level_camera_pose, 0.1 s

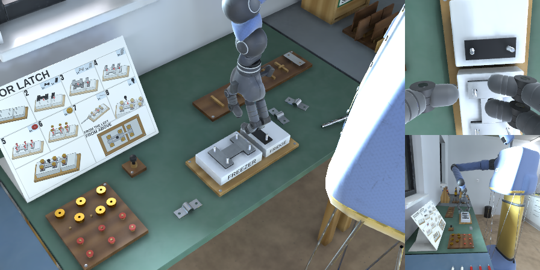R 121 1009 1065, -1 100 -1, 53 0 -85, 30, tips 0 -27 158, 15 26 160, -15 25 160. Base. Camera 1111, 1 71 71, 100 -1 0
R530752516499600499553500415030t500500500i500500500m500500500 B500500500

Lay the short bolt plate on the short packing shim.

R537752529499600500537500407030t500499500i500500499m500500499
